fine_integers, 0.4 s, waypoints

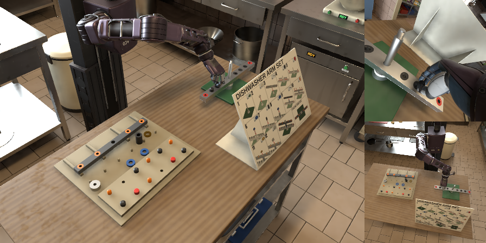R 536 62 86, 4 1 -100, 97 -22 3, 10, tips 14 27 104, 21 50 106, 6 49 106, -9 36 47, -18 35 43. Base. Camera 981 -1005 913, -37 64 -68, 86 51 1
53594,6223,8613,24419,19493,539,972,1402,2720,10374,2110,4963,10574,615,4940,10550,-870,3630,4701,-1836,3484,4281,0,0,0

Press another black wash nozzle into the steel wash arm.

53673,6461,8252,24581,19630,924,0,1712,4783,9517,1785,3803,10099,468,3962,10046,-881,3654,4689,-1781,3402,4343,-1,-1,1
